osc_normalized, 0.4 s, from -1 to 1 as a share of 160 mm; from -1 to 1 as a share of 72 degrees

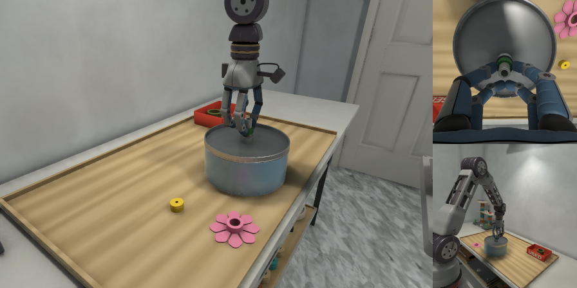R 776 140 138, -1 -1 -100, 1 100 -1, 22, tips 18 -19 146, 18 19 146, -18 6 142, -18 -6 142. Base. Camera 509 640 362, 50 -75 -44, -83 -56 1

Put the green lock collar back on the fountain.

[-0.022, -0.067, -0.011, -0.005, 0.001, -0.533, 0.90, 0.000, 0.000, 0.000, 0.000, 0.000, 0.000, 0.000, 0.000, 0.000, 0.000, 0.000, 0.000, 0.000, 0.000, 0.000]
